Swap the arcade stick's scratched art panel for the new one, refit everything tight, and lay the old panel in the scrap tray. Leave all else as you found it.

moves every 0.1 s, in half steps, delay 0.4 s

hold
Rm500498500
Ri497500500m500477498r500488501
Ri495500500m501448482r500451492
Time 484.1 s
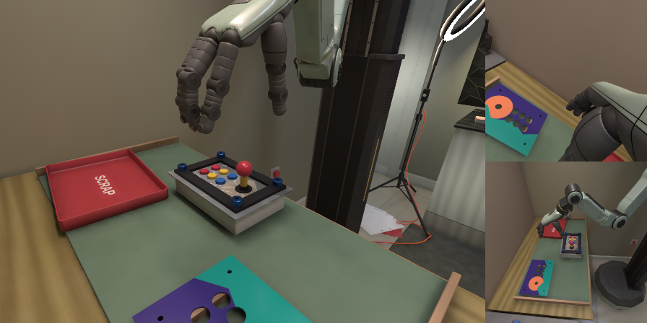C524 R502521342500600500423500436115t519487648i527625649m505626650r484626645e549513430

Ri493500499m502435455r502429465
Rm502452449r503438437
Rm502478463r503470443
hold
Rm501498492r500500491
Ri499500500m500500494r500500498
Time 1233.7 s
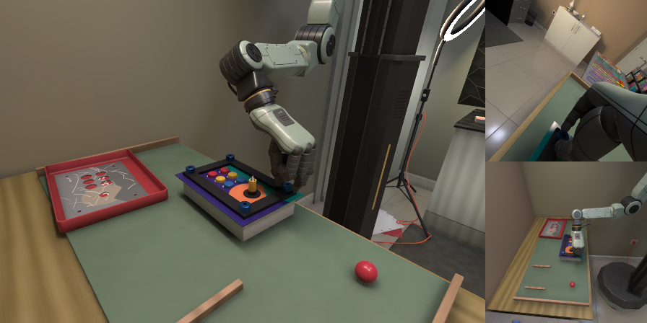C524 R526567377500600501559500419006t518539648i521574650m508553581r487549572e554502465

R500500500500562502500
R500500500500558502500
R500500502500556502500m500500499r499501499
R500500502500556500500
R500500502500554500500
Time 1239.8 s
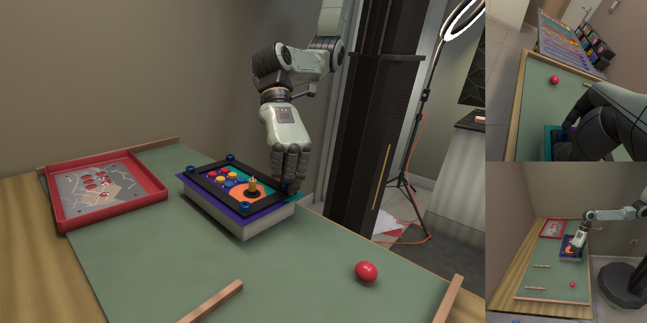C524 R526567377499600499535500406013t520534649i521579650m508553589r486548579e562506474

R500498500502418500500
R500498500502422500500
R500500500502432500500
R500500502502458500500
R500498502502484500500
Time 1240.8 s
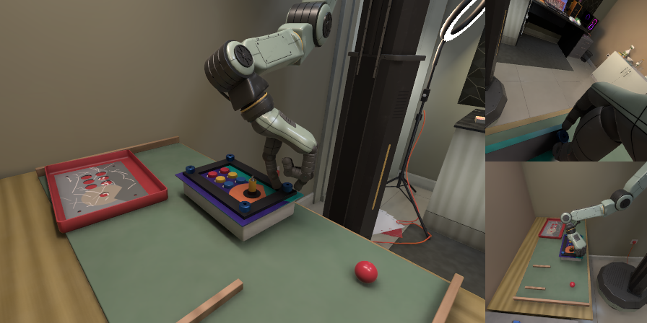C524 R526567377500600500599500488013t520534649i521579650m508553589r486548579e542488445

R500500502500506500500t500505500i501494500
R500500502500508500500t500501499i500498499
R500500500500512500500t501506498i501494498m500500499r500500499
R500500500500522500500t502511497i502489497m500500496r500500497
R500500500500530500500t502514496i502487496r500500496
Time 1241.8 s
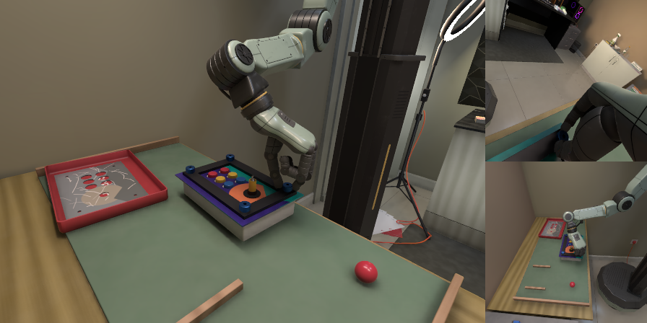C524 R526567377500600501592500461006t519538648i521574650m508553585r486548576e546494452

R500500500500564502500t502510497i501490497r500501497
R500500500500566502500t503511497i502488497m500500497r500501497
R500500500498566502500t502512497i502487496m500501497r500501497
R500500500498564502500
R500500502500562500500r500501498
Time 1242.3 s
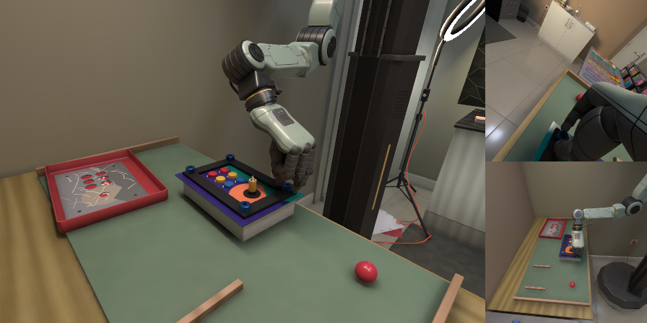C524 R526567377501600501560500420006t519538649i521574650m508553579r486549572e557504468

R500500502500558500500r500502499
R500500500500556502500
R500500500500556502500
R500500502500554502500
R500500502500552502500
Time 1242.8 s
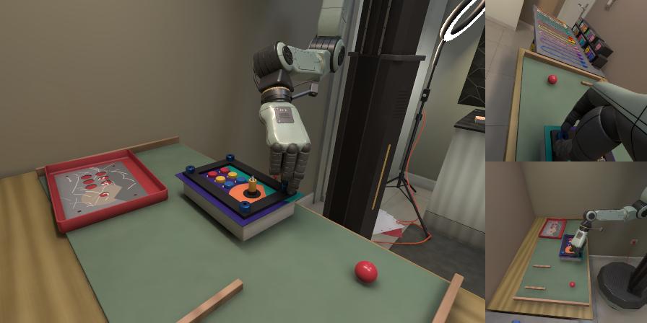C524 R526567377501600500502500400006t519539649i521574650m508554576r486550568e568508480

R500500500500550502500
R498500502500550500500
R498500502500552500500
R500500500500552500500
R500500500500554500500
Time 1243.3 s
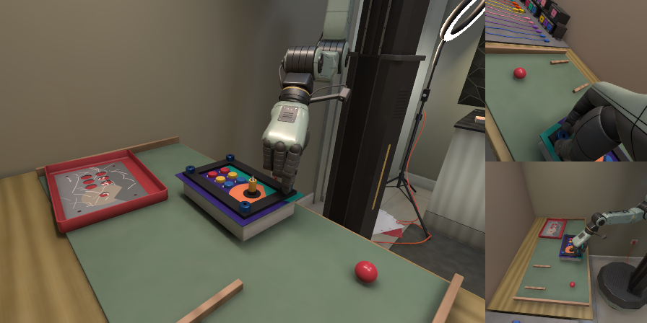C524 R526567377500600500452500412006t520539649i521574650m508554576r486552568e573509484

R500500502502558500500
R500500502502562500500
R500500500502564500500
R500500500502564500500
R500500500500564500500
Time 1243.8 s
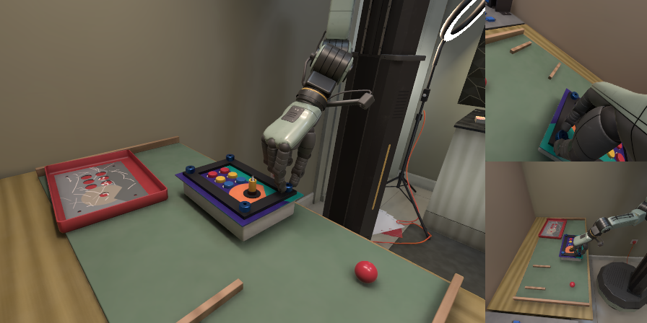C524 R526567377500600499415500447007t520538649i521574650m508554576r486552568e573508479

R500500502500566500500
R500500502502566500500
R500500500502556500500
R500500500502546500500
R500500502502530500500t503510497i501490497
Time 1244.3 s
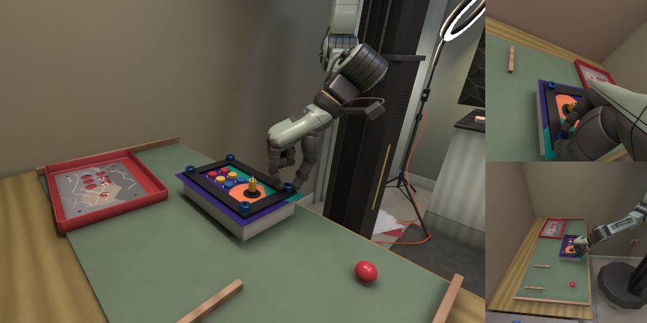C524 R526567377500600499401500513007t520538649i521574650m508554576r486552568e572504463

Rt504508498i501492498
R500498502t504509498
Rt504510497i501491497
Rt504512497i501489497
R500500500500502500500t504513496
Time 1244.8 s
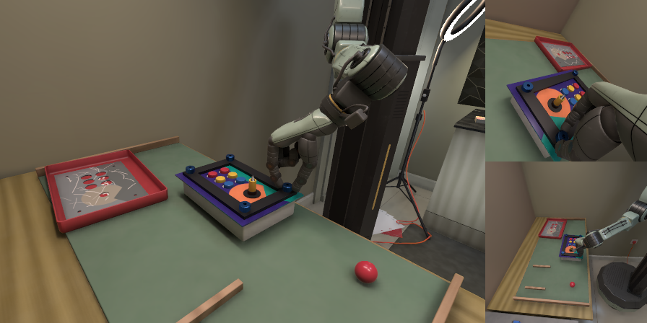C524 R526567377499600500412499547007t518538649i521573650m508554576r486552568e570499451

R500500500500506500500
R500500500500512498500
R500500500500518498500i502489496
R500498500500526500500
R500498500500532500500
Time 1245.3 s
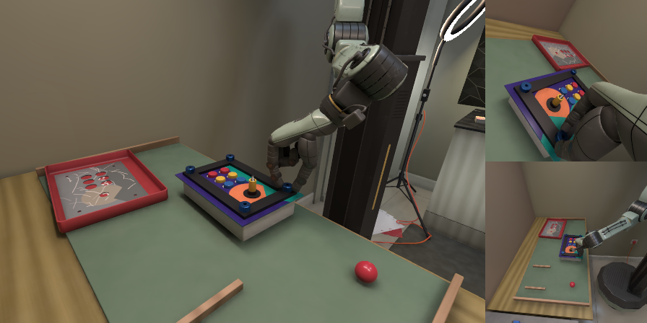C524 R526567377500600500413499549007t518538648i521573650m508554576r486552568e570499450

R500498500500534500500
R498498500500536500500
R500498500500534500500t506513497i501489497
R500498500500528500500
R500498500500518500500
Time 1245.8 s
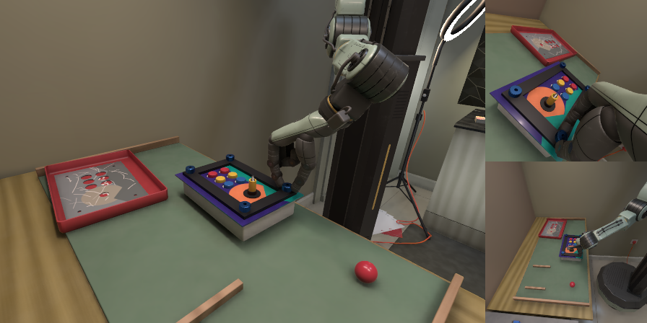C524 R526567377500600500430500571006t517538648i522573650m508554576r486552568e568494442

Rt508513497
hold
hold
Rt506509498i501492498
Rt501503499i500498499
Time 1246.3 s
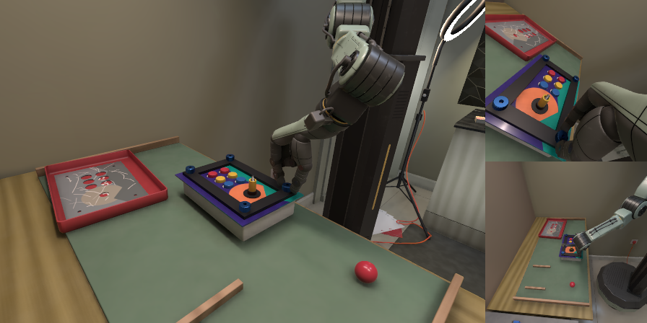C524 R526567377500600500444500583006t517538648i522573650m508554576r486552568e565490436

Rt499500500i500501500
Rt500499500
Ri500501500
Rt501499500i500501500
Rt501497500i500503500
Rt502493500i499507500m500500502r500498504
Rt502490500i498510500m500500507r500499506
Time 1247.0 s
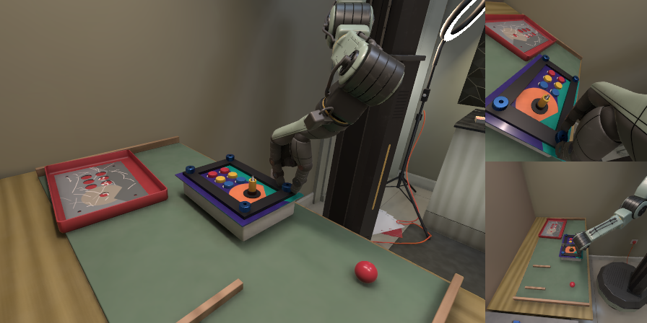C524 R526567377500600500444500583010t516536649i522575650m508554576r486552568e565489436

Rt502489500i498511500m499501508r500499506
Rt501489500i499511500m499500507r500499507
Rt501490500i500510500m500500504
Ri500507500m500500503r500498505
Rm500499504
Rt500499500m500499504
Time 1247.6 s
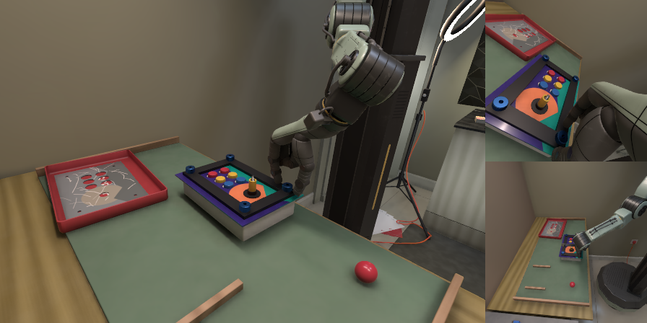C524 R526567377500600500444500583029t519524649i520588650m508554584r486550575e565489436

hold
hold
R500498500
R500494500
R500482500
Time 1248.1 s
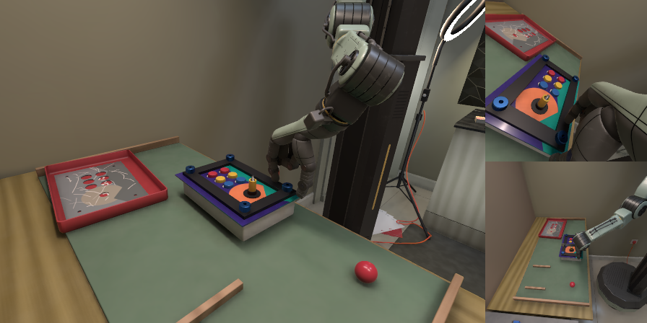C524 R526567377500600500444500583038t519517649i520595650m508553590r486548579e565489436

R500474500
R502476498500498500500
R508484490500490500500
R523490463500472500500
R538492437500452500500
R547494422500432500500
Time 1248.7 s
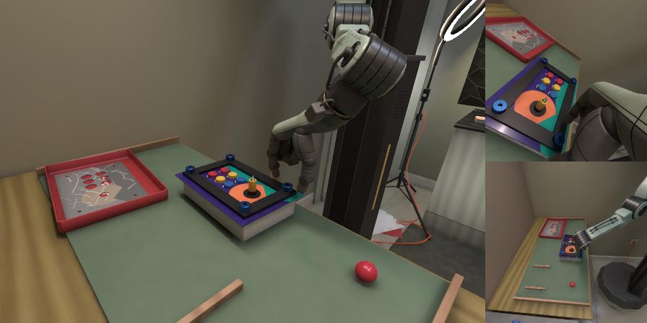C524 R526562377500600500443500583038t519517649i520595650m508553590r486548579e566490437

R553496416500418500500
R553498416500412500500
R551500418498410500500
R549506420498408500500
R547514422498412500500
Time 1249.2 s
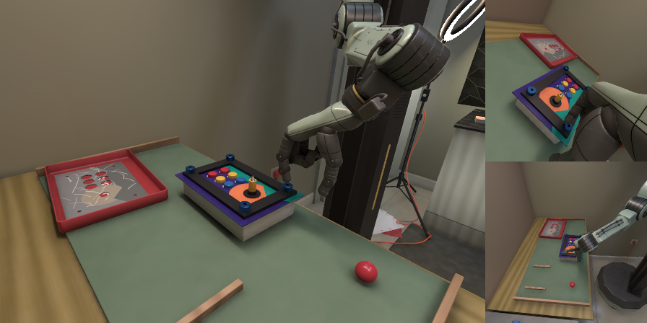C524 R535560362500600500414500551038t519517649i520595650m508553590r486548579e573490435

R540528432496424498500
R532540449496438498500
R519546469498452498500
R509546484498464498500
R504540494496476498500
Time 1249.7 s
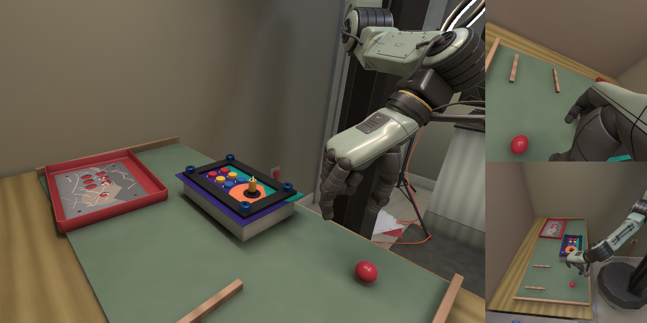C524 R550563339500600501407500463038t519517649i520595650m508553590r486548579e578492438

R500530500496486500500
R498516502498494500500
hold
hold
Rt500501500
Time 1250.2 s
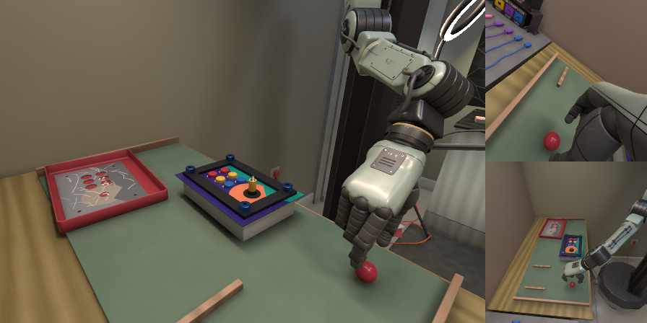C524 R553574334499600500423500436038t519517649i520595650m508553590r486548579e577492439

R500510498t500504500i500496500
R500522496t500505500i500495500
R498528496t500505500i500495500
R498526496t500504500i500495500
R500518498t500504500i500495500
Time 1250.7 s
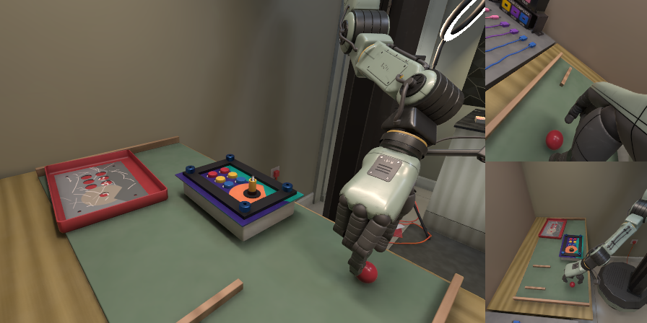C524 R553576334500600500423500436035t519519649i520593650m508553590r486548579e576492438

R500512500i500494500
Rt500504500i500494500
Rt500504500i500494500
Rt500504500i500494500
Rt500504500i500494500
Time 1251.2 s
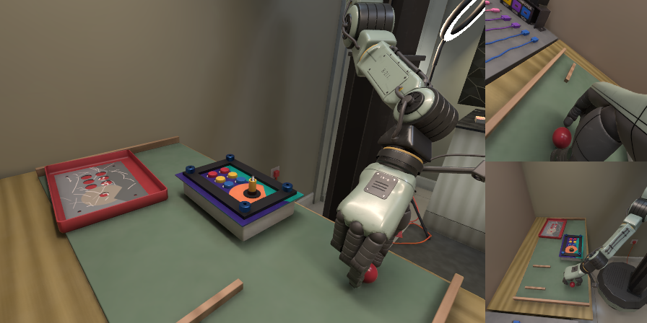C524 R553582333500600500423500436026t519525649i520586650m508553590r486548579e576489434

Rt500504500i501494500
Rt500505500i501494500
Rt500503499i500496499
Rt501508498i501492497m500500497r500500497
Rt501513497i502487496m500499496r500500496
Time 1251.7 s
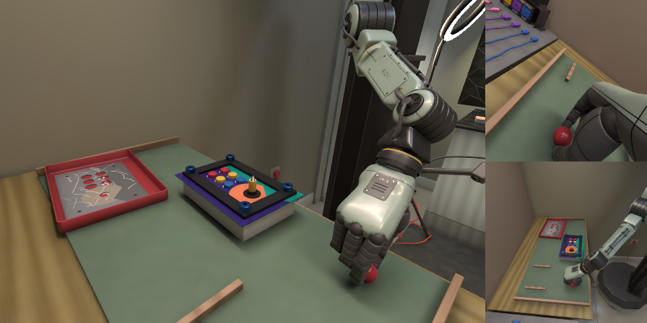C524 R553582333500600500423500436018t519529649i520578651m508553590r486548579e576489434

hold
R500496500500498500500t501514497m500500496r500500497
R500482500500494500500m500500496r500500497
R500464500500488500500m500500496r500500497
R498450502500476500500t501513497m500500496r500501497
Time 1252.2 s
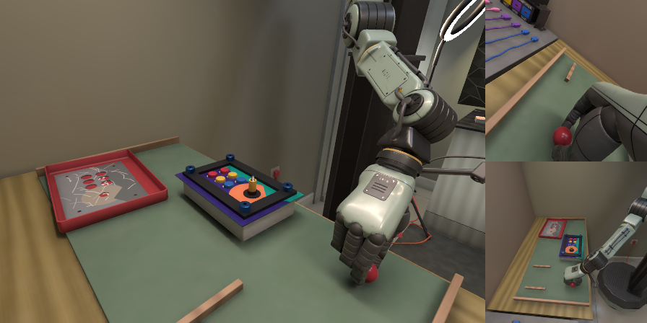C524 R553582333500600500424500436016t519530649i521577650m508552586r487548576e576489434

R496442504500466500500m500500496r500501497
R492440508500462498500
R486442513500460498500m500500497r500501497
R481448519500456500500
R477452521500454500500m500501498r500501498
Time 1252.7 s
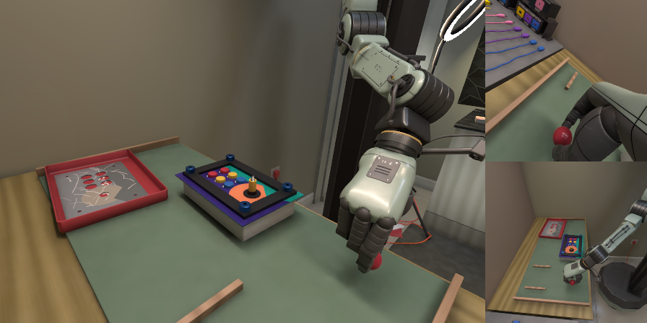C524 R552570333500600500439500421015t519531648i521577650m508553580r486549571e575495443

R471462527500454500500
R465474533502454498500m500501498r500502499
R463482535502454498500
R461488535500452500500
R459496540500450500500
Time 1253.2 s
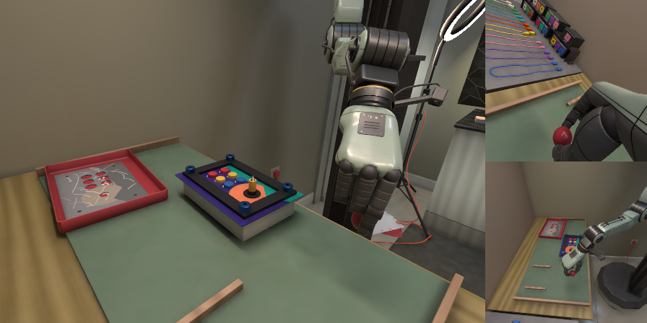C524 R547557338499600499473499404016t519531648i521577650m508553577r486550568e569500453

R457500540502450498500
R456500542502448498500
R452500544502446500500
R450500546502444500500
R446500552502440500500
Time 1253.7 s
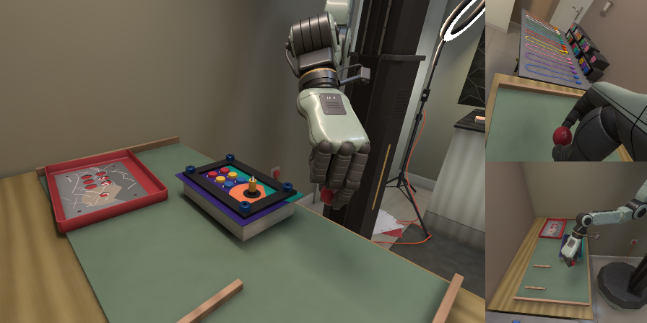C524 R535554350500600500525500403016t519531648i521577650m508554575r486552568e560500456

R442500556502436500500
R436502560502434500500
R430502567504434500500
R436500562504444500500
R458500542504464498500
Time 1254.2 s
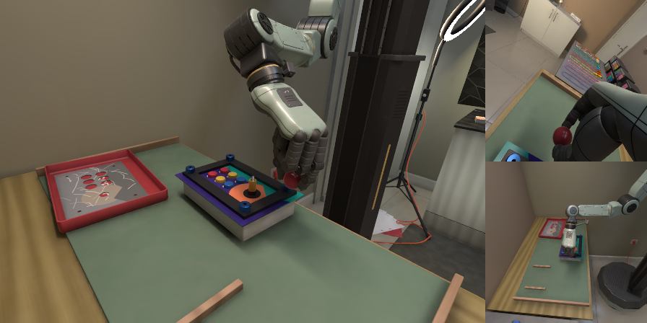C524 R520554364499600499574500433016t519531648i521577650m508554575r486552568e547494452

R479504521504482500500
R492506508504492502500
R498508502502496502500
R500508502
R500504502502498500500t502513497
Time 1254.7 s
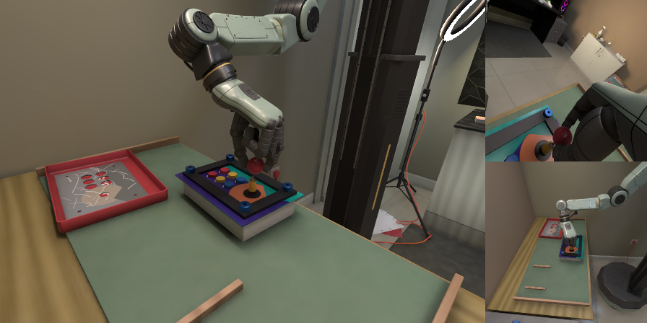C524 R508555375500600499593499463016t519531648i521577650m508554575r486552568e534485446

hold
hold
hold
R500504498500496500500
R500510498500494500500
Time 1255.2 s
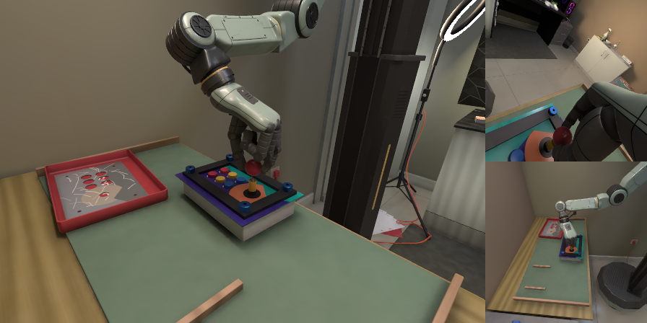C524 R508556376500600500594500466016t520531648i521577650m508554575r486552568e533484445

R498508498500494500500
R498508500
R500506500500498500500
hold
hold
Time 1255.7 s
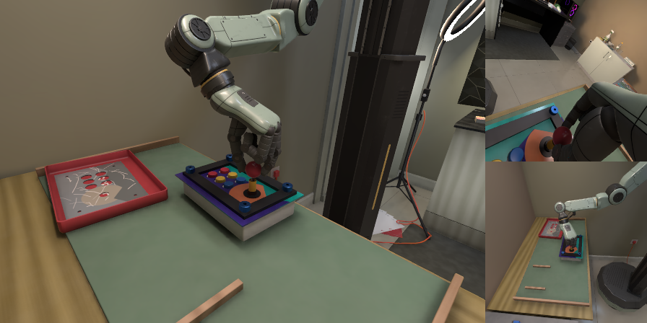C524 R508558375500600500595500470016t520531648i521577650m508554575r486552568e532482443

R500502500500508500500
R500502500500520500500
R500500500500534500500
R498502500498546500500
R498502500498556500500
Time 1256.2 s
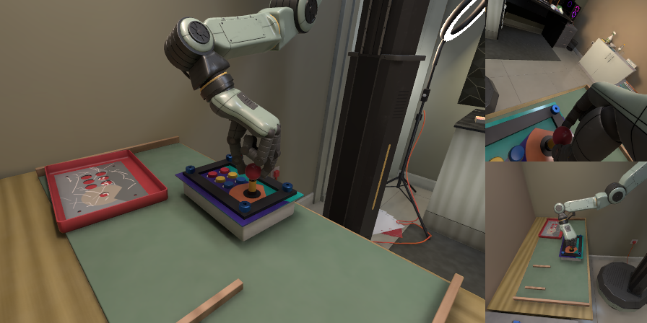C524 R508558375500600501594500466016t520531648i521577650m508554575r486552568e532482443

R498502500500564500500
R498502500500566500500
R498502502500566502500
R500502502500566502500
R500502500500566500500
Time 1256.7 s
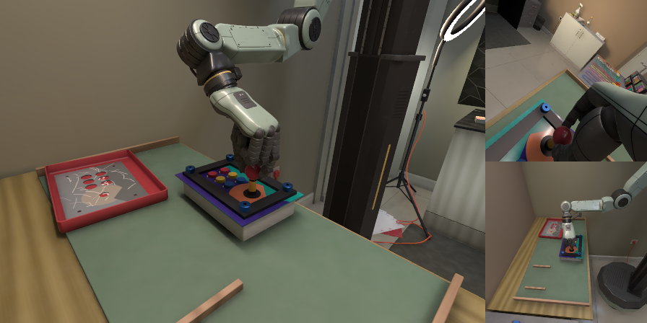C524 R508559375500600500566500425016t520531648i521577650m508554575r486552568e540494456

R498502502500566500500
R500502502500564502500
R500502502500562502500
R500502502500562502500
R500502502500560502500
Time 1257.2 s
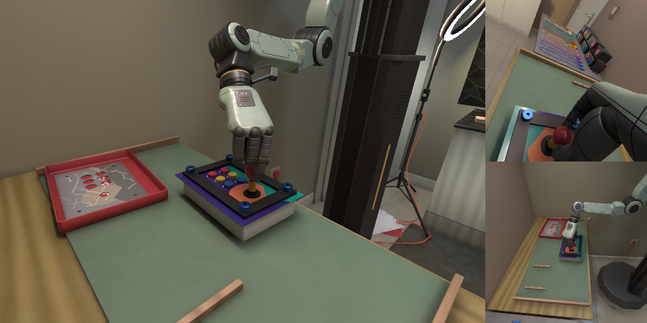C524 R507559375501600501509501400016t520531648i521577650m508554575r486552568e554503469

R500502502500556502500
R500502502500556500500
R500502502500556500500
R500502502500556502500
R500502502502556502500
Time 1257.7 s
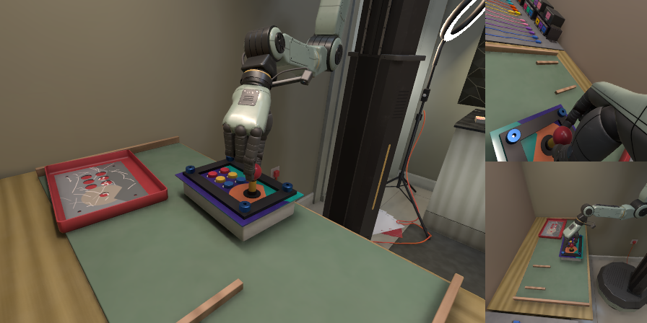C524 R507559376500600500458500409016t520531648i521577650m508554575r486552568e564507476

R500502502502556500500
R500502500500558500500
R500502502500562500500
R500500502500564500500
R500502500502564500500
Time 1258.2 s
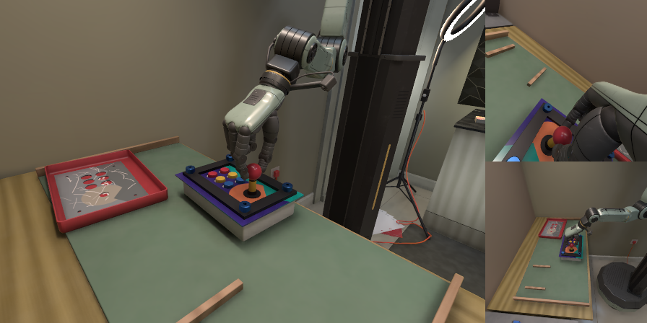C524 R507559376500600500414500449016t520531648i521577650m508554575r486552568e567507474

R502502500502564500500
R502500500502566500500
R500500500500566498500
R500500500500564498500
R502500500502564500500
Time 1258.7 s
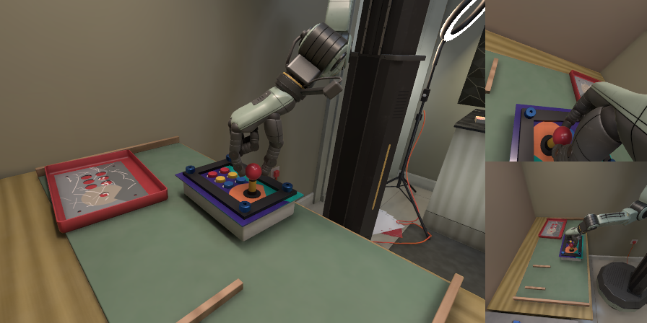C524 R507559376500600500400500508016t520531648i521577650m508554575r486552568e566503462

R502502500502564500500
R500500500500564498500
R500500500500562498500
R500500500500552500500
R500500500500538500500
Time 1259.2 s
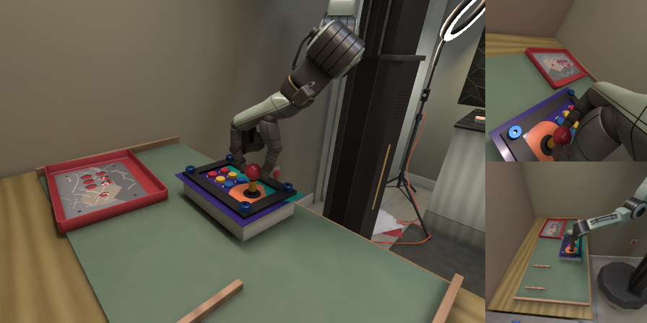C524 R508559377499600500424500565016t520531648i521577650m508554575r486552568e561493443

R500500500500520498500
hold
hold
Rt501508499i501491498
R500500498500498500500t500502500i500497500
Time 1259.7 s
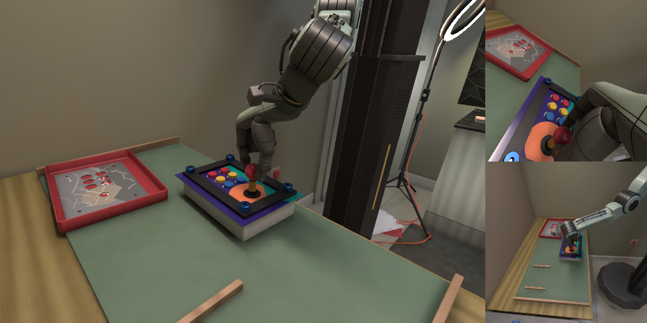C524 R508559377500600500452500588016t520531648i521577650m508554575r486552568e555483431

R500500498500496500500t500499500i500501500
R500502498500490500500
R500502498500480500500t500499500
R500500498500470500500t500499500i500501500
R500500498500452500500t500497500i500503500
R500500498498434500500t500493500i499509499m500499505r500498504
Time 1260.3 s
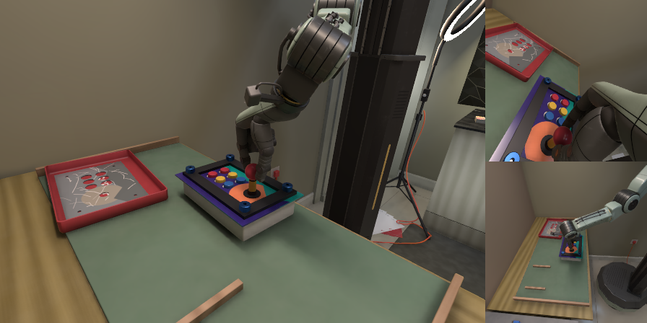C524 R508559376500600500449500586018t520529649i521579651m508554575r486552568e555483431

R500500500498424500500t500494500i499509499m500498508r500499506
R500500502500420500500t500497500i499506499m500499510r500499506
R500500502500420502500t500501500i500501500m500500507r500499506
R500500502498424502500t500501500m500501506r500498505
R500500500498426500500r500498505
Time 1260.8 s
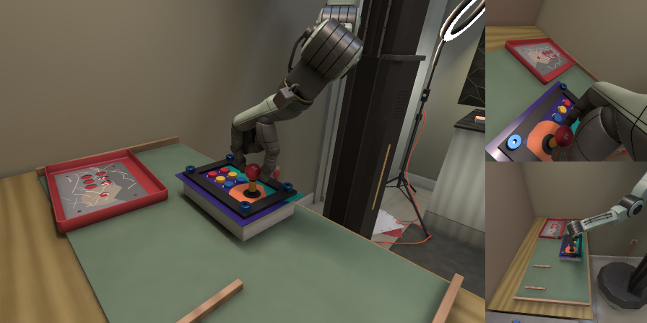C524 R508559376501600500413501550027t520524649i520587650m508552580r487551571e562495446

R500500500498430500500m500500503
R500500500498434500500
R500502500498438500500r500500501
R498502500498440500500
R500500500498442498500
